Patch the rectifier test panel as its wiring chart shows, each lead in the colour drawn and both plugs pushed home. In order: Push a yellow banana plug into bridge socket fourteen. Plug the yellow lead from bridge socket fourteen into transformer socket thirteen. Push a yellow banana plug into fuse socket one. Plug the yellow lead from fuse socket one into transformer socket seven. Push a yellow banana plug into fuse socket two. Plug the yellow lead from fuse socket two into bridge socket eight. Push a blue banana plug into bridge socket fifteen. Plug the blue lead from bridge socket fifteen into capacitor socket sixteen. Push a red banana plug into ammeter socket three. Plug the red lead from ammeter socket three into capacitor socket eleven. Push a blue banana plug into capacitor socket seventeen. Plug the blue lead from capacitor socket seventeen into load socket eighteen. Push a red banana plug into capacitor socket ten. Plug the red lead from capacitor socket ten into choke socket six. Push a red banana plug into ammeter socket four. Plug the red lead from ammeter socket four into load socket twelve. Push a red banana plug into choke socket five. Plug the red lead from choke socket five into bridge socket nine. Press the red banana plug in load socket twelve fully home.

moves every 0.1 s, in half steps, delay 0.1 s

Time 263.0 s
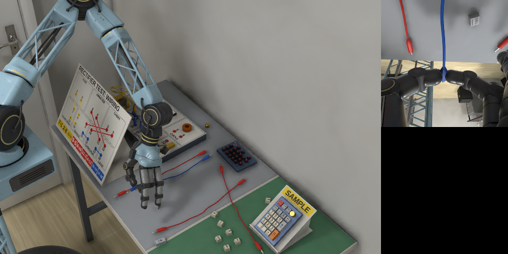C541 R457810537472591469566494425003t500484657i530595676m500511661r470594677e410678624

R554418533517480499500t500514490m500477484
R561420539517480499500t500516489m500475482e484436467
R566422543515480499500t500518487m500472479
R569424546515480499500t500518488
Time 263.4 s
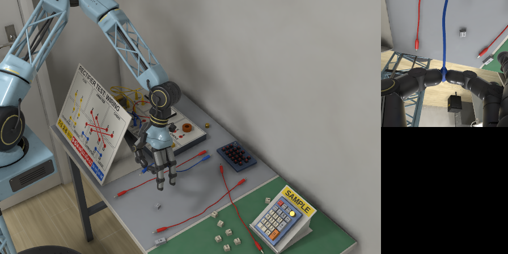C541 R469794545477594476575502434003t500484657i530595676m500511661r470594677e406663617

R573428548515480499500t500520487m500470479
R576430549516480497500e499458464
R576434551516480497500e501464466
R575434553516480495500e504468468
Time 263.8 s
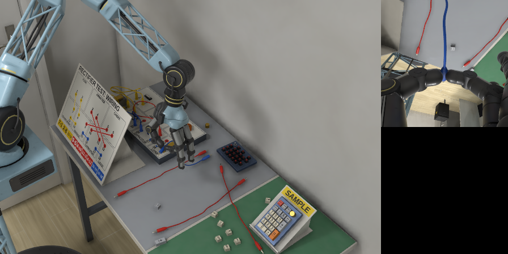C541 R484780555482597483584506446003t500485658i530595676m500512662r470594677e405655610

R575438548516480495500e509472467
R575440548516480495500
R569446546515478494500
R568448544515478494500
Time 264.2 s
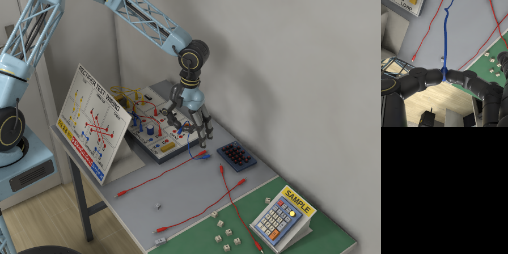C541 R498768565487599491591508460003t500485658i530595676m500512662r470594677e408650603

R561452537515480492500e514482471
R556454534515480492500e513484473
R547458529513478492500
R541460522513478492500
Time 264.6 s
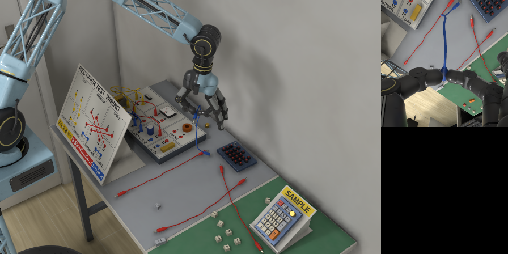C541 R510758572492600498597507475003t500485658i530595676m500512662r470594677e410646598

R533466515513480492500
R525468506513480492500
R515464499511478493500
R509458492506478496500
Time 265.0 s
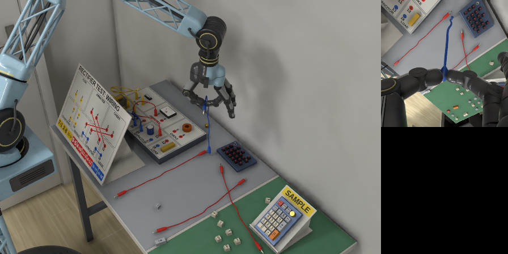C541 R515752574497600506599504491003t500485658i530595676m500512662r470594677e411641591

R507450485503480497500
R506450481503480499500e498482476
R506452477503478499500
R504460474502478501500
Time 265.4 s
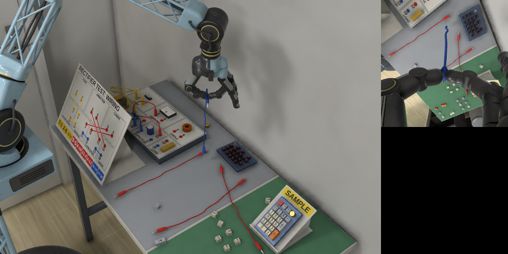C541 R517742571498600507600502505003t500485658i530595676m500512662r470594677e410637586

R502470469502478501500
R501480465503480499500
R501490465503478499500
R501496465503480499500
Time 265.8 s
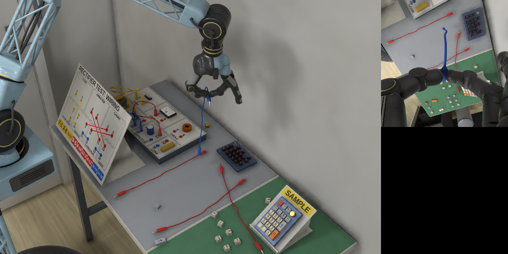C541 R517737564497600508598501521003t500485658i530595676m500512662r470594677e411634579

R502510469502480501500
R501522473502482501500
R499528478501486498500
R500528481501488498500
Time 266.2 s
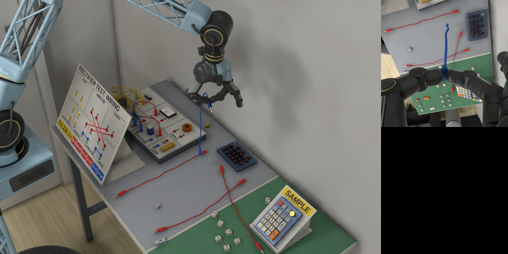C541 R517741559496599509594501533003t500485658i530595676m500512662r470594677e413633576

R498528487t500518487i500499500m500472480
R501526490500494500500t500515489i500496502m500476485r500497501e511508504
R500518494t500512492i500495502m500481489r500495502e507506504
R499506497t500510493i500497501m500485492r500497501e501504503
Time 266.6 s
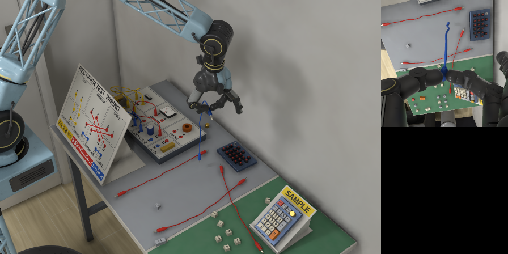C541 R517746557496599509593501537003t500485658i530592677m500512662r470592677e415635576

Ri500501500r500501500e498500499
Ri500503499
hold
Ri500502499r500501499
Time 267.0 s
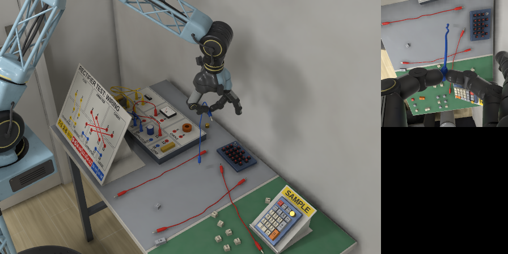C541 R517746557496599509593500537003t500485657i530593677m500512662r470593677e415635576

hold
hold
hold
hold
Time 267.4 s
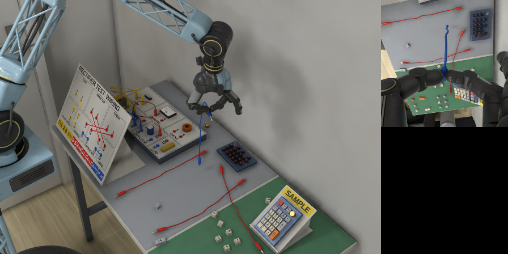C541 R517746557496599509593500537003t500485657i530594676m500512662r470593677e415635576

hold
hold
hold
hold
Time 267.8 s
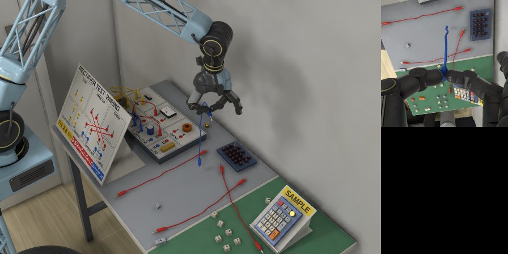C541 R517746556496599509593500537003t500485657i530594676m500512662r470593676e415635576

hold
hold
hold
hold
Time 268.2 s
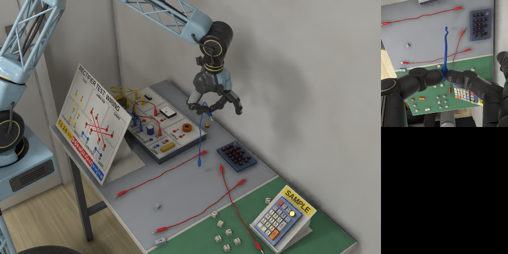C541 R517746556496599509593500537003t500485657i530594676m500512662r470593676e415635576

hold
hold
hold
hold
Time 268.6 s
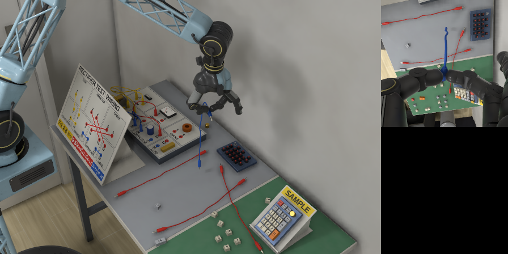C541 R517746556496599509593500537003t500485657i530594676m500512662r470593676e415635576

hold
hold
hold
hold
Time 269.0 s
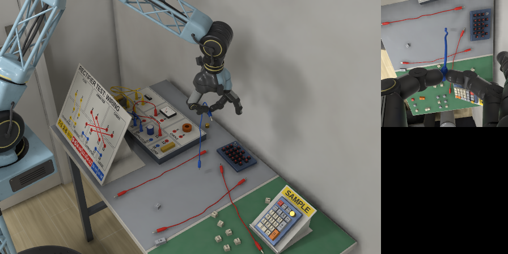C541 R517746557496599509593500537003t500485657i530594676m500512662r470593676e415635576

hold
hold
hold
hold
hold
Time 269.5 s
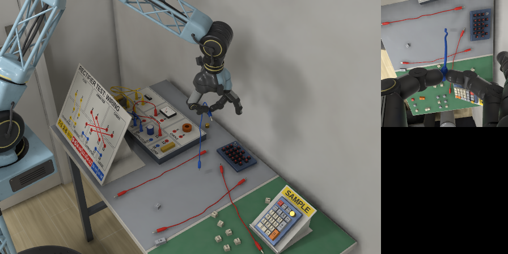C541 R517746557496599509593500537003t500485657i530594676m500512662r470593676e415635576

hold
hold
R502506494508498503500
R502514488515496505500
R503518484521496507500t500511492m500484491r500501500
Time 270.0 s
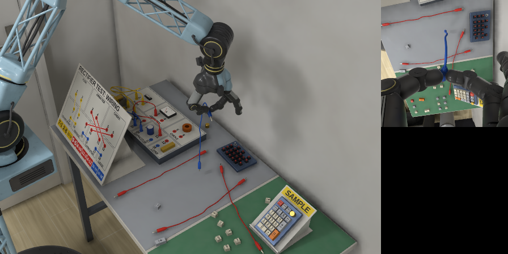C541 R517747556494599514592500538003t500485657i530594676m500512662r470593676e418635573

R501518490521496507500t500513491m500481489
R497520497521496507500t500514489m500478486
R494522500521496507500t500513491m500481489r500499500
R488524504521498507500t500511492i500499500m500484491
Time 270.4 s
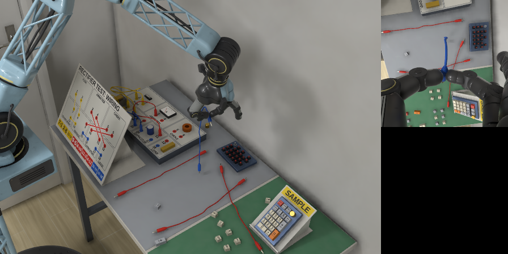C541 R517751555489596527591499541003t500486657i530594676m500512662r470594676e424636567

R484526511521498507500t500512491m500481489
R475528519520498509500m500482489e518508489
R468532527521498507500t500510493m500485492e515508494
R458538537519498506500t500512492m500483490
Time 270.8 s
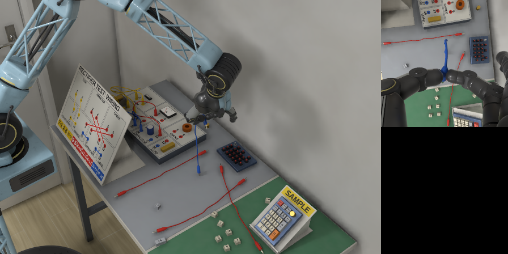C541 R512757559483590540591498542003t500486657i530593677m500512662r470593676e428638565

R447544545519496506500t500511492
R440550554521496507500t500510493m500486492
R435556561521498507500t500511492i500501500m500482490
R436558565521498507500t500513491m500479488r500501500e508510509
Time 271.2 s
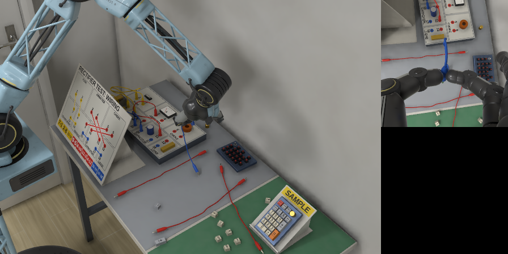C541 R501766569479583551590496544003t500486657i530593676m500512662r470593676e429638564

R437558569519498506500t500515489m500477485e512516515
R440560573519498506500t500517488m500474483e516520514
R443560576521498507500t500518486m500471479e521524513
R443560576521498505500t500519485m500470478e527528515
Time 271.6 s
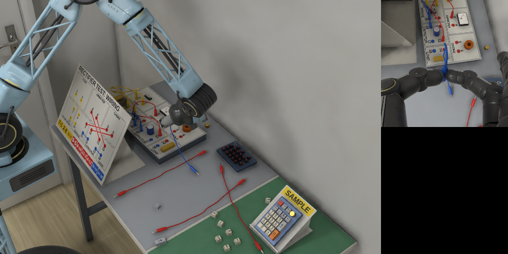C541 R488778584474574562589494545003t500486657i530594676m500512662r470595676e432642567

R443560576521498505500t500519486e528532518
R438558572521498505500
R435560569521498507500
R433562566521498507500
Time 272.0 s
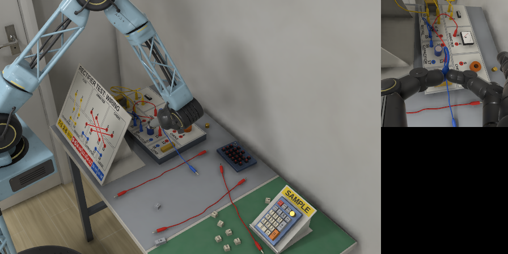C541 R476790599470564571589491545002t500487656i530594676m500513663r470594676e437648570

R435566562520498504500e539552523
R444570555520498504500t500517487m500468476e542562525
R452574547517500506500e547570522
R468574533513500504500e547572516
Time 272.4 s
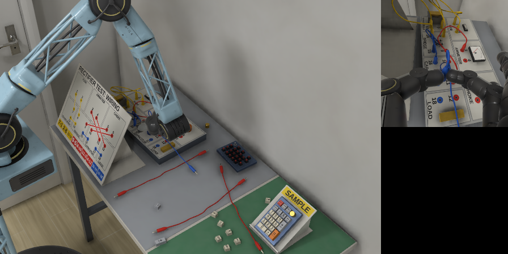C541 R464804611467553578589489545002t500487656i530594676m500513663r470594676e446660575

R480570521510500501500e544568515
R490564509
R497556503t500516489m500470478
R499534497m500470477
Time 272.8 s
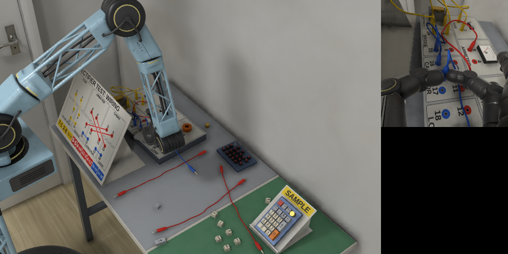C541 R462817614466549580589487545002t500487656i530594676m500513663r470594676e453673577

R501512498t500514490i500498501m500474481r500498501
Rt500510493i500495502m500479486r500494502
Rt500507495m500484489r500496502
R500500500i500499500r500499500
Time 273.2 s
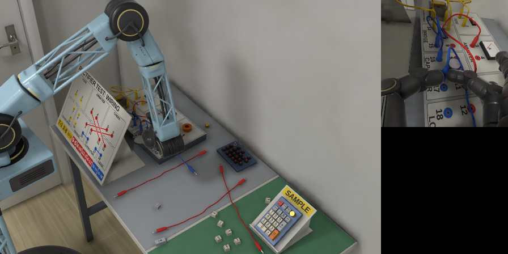C541 R462818614467549580589487545002t500487656i530590678m500512663r470590678e454674577

Rt500508495i500502499r500502499
hold
R503500499501500503500i500503499m500484490r500503499
R506504494509500505500
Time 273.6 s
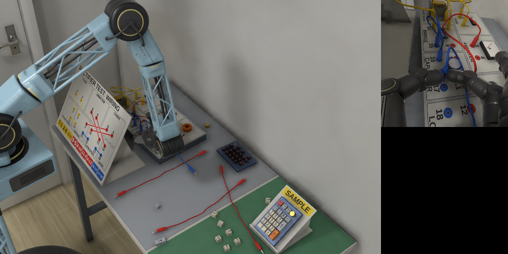C541 R462818614466549580589488545003t500486656i530592677m500512662r470592677e454674577

R510506489515498507500
R510508489515498505500m500483489
R506508494511500504500t500510494m500482488
R500508500508500503500t500509495m500484490
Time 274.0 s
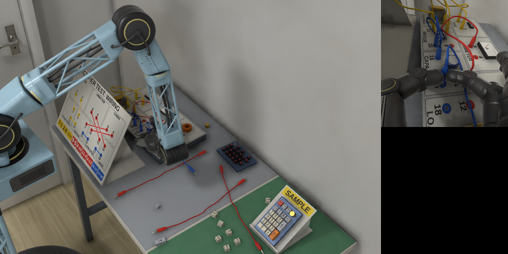C541 R463820612464541584589487544003t500486656i530594677m500512662r470594677e460681573

R500510500t500508495
R503508499
R501508498t500509495i500501500m500483489
Rt500509494m500482488
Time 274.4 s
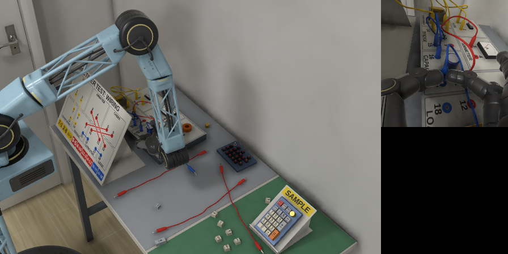C541 R464821612464539585589487544003t500486657i530594677m500512662r470594677e461683572

Rt500510494m500481488
Rt500512492m500478485
Rt500514491m500475482
Rt500516489m500471478r500501500
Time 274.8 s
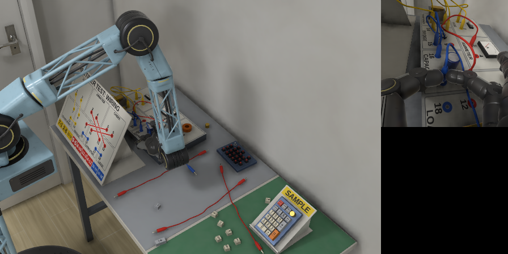C541 R464822612464539585589487544003t500486657i530595677m500512662r470594677e461683572

R502502501487502494500t500518488m500469476
R503504503475504487500e457452540
R503502503464506482500
R501504503463506479500m500468475
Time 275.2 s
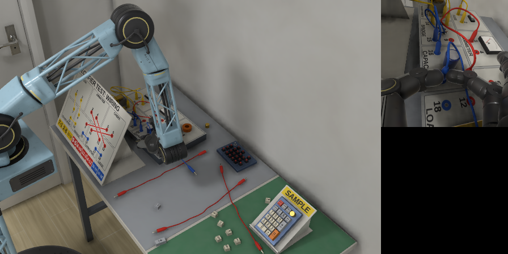C541 R464822612469553579589486544002t500486657i530595677m500512663r470595676e455676578

R502504501461506478500
R502504501461506478500
R499506504461506478500
R499508502463506479500e420454555
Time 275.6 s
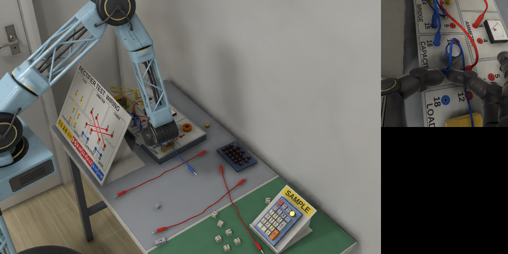C541 R464823612481575564589485544002t500487656i530595677m500513663r470595676e440663587

R499512502470506482500
R499518502479504489500
R497524501489502494500t500516490m500467474
R497528503494500498500
